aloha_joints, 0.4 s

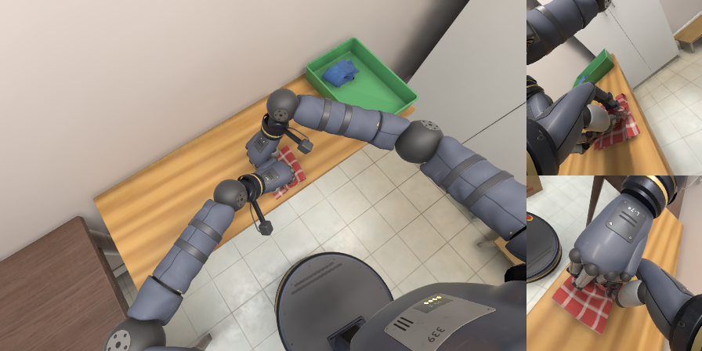R joints 68 5 -67 61 78 -84 -46, 559 35 35, -3 -28 -96, -12 95 -27, 0, tips 18 43 123, 25 55 125, 7 53 124, -10 43 56, -22 42 51. L joints 67 43 -85 102 102 -35 -44, 490 30 35, 9 -27 -96, -9 96 -27, 0, tips 16 -43 123, 23 -54 125, 7 -53 124, -10 -43 56, -22 -42 51. Torso joints 640. Base. Camera 303 191 751, 31 -16 -94, -48 -88 -1
[1.167, 0.759, -1.490, 1.782, 1.773, -0.615, -0.759, 0.00, 0.016, -0.043, 0.123, 0.023, -0.054, 0.125, 0.007, -0.053, 0.124, -0.010, -0.043, 0.056, -0.022, -0.042, 0.051, 1.188, 0.086, -1.166, 1.068, 1.365, -1.469, -0.798, 0.00, 0.018, 0.043, 0.123, 0.025, 0.055, 0.125, 0.007, 0.053, 0.124, -0.010, 0.043, 0.056, -0.022, 0.042, 0.051, 0.640, 0.000, 0.000, 0.000]

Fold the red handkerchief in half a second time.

[1.140, 0.772, -1.467, 1.776, 1.813, -0.613, -0.812, 0.00, 0.019, -0.066, 0.112, 0.021, -0.041, 0.120, 0.005, -0.041, 0.118, -0.010, -0.043, 0.056, -0.022, -0.042, 0.052, 1.199, 0.066, -1.181, 1.046, 1.353, -1.482, -0.798, 0.00, 0.019, 0.066, 0.112, 0.021, 0.042, 0.120, 0.006, 0.043, 0.118, -0.010, 0.043, 0.055, -0.022, 0.042, 0.051, 0.639, 0.000, 0.000, 0.000]
